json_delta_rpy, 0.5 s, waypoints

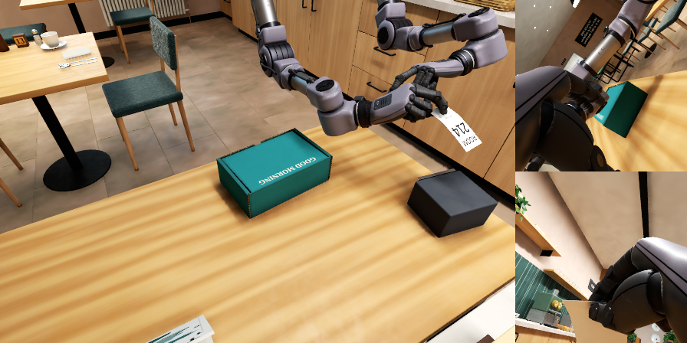R 707 -35 201, 56 79 -27, 33 8 94, 0, tips 15 43 124, 21 54 125, 5 57 124, -12 42 58, -28 39 53. L 575 16 146, 18 -56 -81, 36 80 -48, 90, tips 15 6 124, 25 -99 126, 5 -99 125, -11 -41 66, -27 -38 60. Base. Camera 1142 -605 567, -72 24 -66, 35 94 -4

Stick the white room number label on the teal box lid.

{"right": {"position": {"x": -1.0, "y": -6.1, "z": -0.1}, "rotation": {"roll": -0.2, "pitch": 0.0, "yaw": 0.0}, "thumb": {"thumb_x": 1.4, "thumb_y": 3.7, "thumb_z": -1.2}, "index": {"index_x": 0.0, "index_y": -3.7, "index_z": -1.1}, "middle": {"middle_x": 0.0, "middle_y": -0.6, "middle_z": -0.6}, "ring": {"ring_x": 0.2, "ring_y": -0.7, "ring_z": 0.6}, "little": {"little_x": 0.4, "little_y": -1.2, "little_z": 1.1}}, "left": {"position": {"x": -1.7, "y": -5.7, "z": -0.2}, "rotation": {"roll": 0.0, "pitch": 0.0, "yaw": -0.6}, "grip": 0.93, "thumb": {"thumb_x": -0.6, "thumb_y": -0.9, "thumb_z": 0.1}, "index": {"index_x": -0.5, "index_y": 0.1, "index_z": -0.3}, "middle": {"middle_x": 0.0, "middle_y": 0.3, "middle_z": 0.0}, "ring": {"ring_x": 0.0, "ring_y": 0.0, "ring_z": -0.8}, "little": {"little_x": 0.0, "little_y": 0.0, "little_z": 0.1}}, "base": {"forward": -18.9, "left": -106.0, "turn_left": -13.9}}
